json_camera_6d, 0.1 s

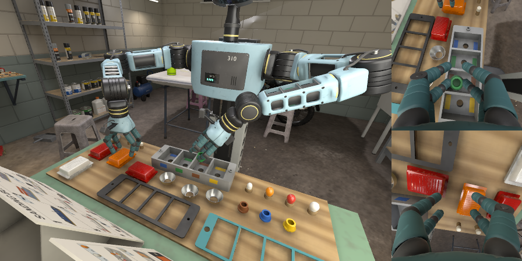R -256 67 664, -4 88 47, -98 -14 17, 53, tips 19 -35 131, 19 34 131, -19 34 131, -19 -34 131. L 8 67 620, -62 60 51, 28 -44 86, 18, tips 19 17 131, 19 -17 131, -19 -18 131, -19 18 131. Base. Camera 464, 4 -88 -47
{"right": {"position": [-0.256, 0.067, 0.664], "rotation": [-0.216, 0.447, -0.868, -0.976, -0.136, 0.172], "gripper": 0.053, "thumb": [0.019, -0.035, 0.131], "index": [0.019, 0.034, 0.131], "middle": [-0.019, 0.034, 0.131], "ring": [-0.019, -0.034, 0.131]}, "left": {"position": [0.008, 0.067, 0.620], "rotation": [-0.735, -0.670, -0.101, 0.280, -0.436, 0.856], "gripper": 0.018, "thumb": [0.019, 0.017, 0.131], "index": [0.019, -0.017, 0.131], "middle": [-0.019, -0.018, 0.131], "ring": [-0.019, 0.018, 0.131]}, "base": [0.000, 0.000, 0.000]}

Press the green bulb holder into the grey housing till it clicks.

{"right": {"position": [-0.257, 0.067, 0.664], "rotation": [-0.216, 0.447, -0.868, -0.976, -0.136, 0.173], "gripper": 0.053, "thumb": [0.019, -0.034, 0.131], "index": [0.019, 0.034, 0.131], "middle": [-0.019, 0.034, 0.131], "ring": [-0.019, -0.034, 0.131]}, "left": {"position": [-0.037, 0.051, 0.653], "rotation": [-0.706, -0.707, -0.042, 0.371, -0.420, 0.828], "gripper": 0.017, "thumb": [0.019, 0.017, 0.131], "index": [0.019, -0.017, 0.131], "middle": [-0.019, -0.010, 0.129], "ring": [-0.019, 0.010, 0.129]}, "base": [0.000, 0.000, 0.000]}
